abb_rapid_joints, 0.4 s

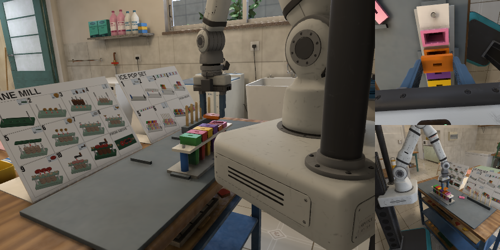R joints 0 23 133 0 24 62, 436 -3 964, 0 0 -100, -88 -47 0, 53. Torso joints 589. Base. Camera -287 516 1171, 83 -49 -26, -52 -86 -5
MoveAbsJ [0.3,23.3,133.0,-0.4,23.6,61.8], vmax, fine, tool0;
g_MoveTo 53.0;
Set_torso [588.5];
Set_base [0.0,0.0,0.0];

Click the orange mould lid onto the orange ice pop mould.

MoveAbsJ [0.4,24.3,132.8,-0.6,22.8,61.9], vmax, fine, tool0;
g_MoveTo 44.0;
